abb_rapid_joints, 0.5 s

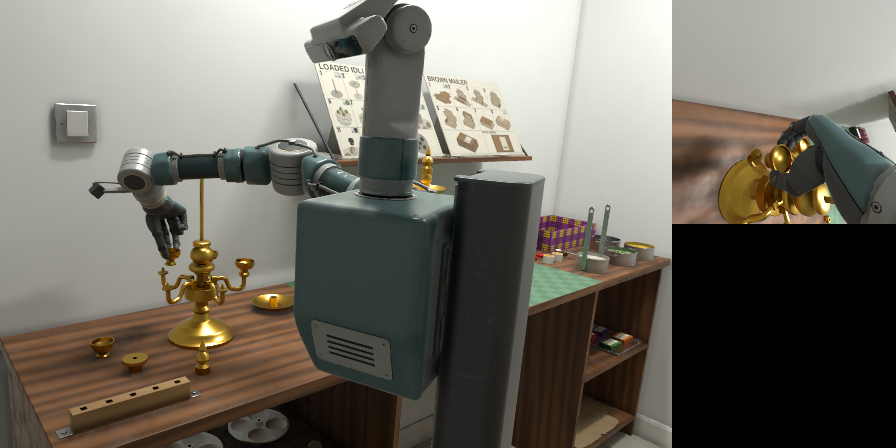R joints 102 21 -109 55 70 -96 85, 693 -231 199, -20 -12 -97, 52 -86 0, 37, tips 15 21 124, 24 72 125, 6 74 125, -10 42 56, -22 42 51. Torso joints 679. Base. Camera -235 632 534, 48 -85 -21, -86 -50 5
MoveAbsJ [101.9,21.4,-109.2,55.0,70.3,-96.0,85.1], vmax, fine, tool0;
g_MoveTo 37.0;
Set_thumb [15.3,21.1,124.1];
Set_index [23.8,72.2,125.3];
Set_middle [6.1,73.8,124.9];
Set_ring [-10.1,42.3,56.1];
Set_little [-21.8,41.6,51.4];
Set_torso [679.2];
Set_base [0.0,0.0,0.0];

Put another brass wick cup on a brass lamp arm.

MoveAbsJ [99.9,16.8,-108.5,46.1,70.6,-95.0,81.6], vmax, fine, tool0;
g_MoveTo 22.2;
Set_thumb [17.1,40.8,119.1];
Set_index [22.5,62.6,123.1];
Set_middle [6.0,64.1,122.0];
Set_ring [-10.4,41.8,56.5];
Set_little [-21.4,41.6,51.4];
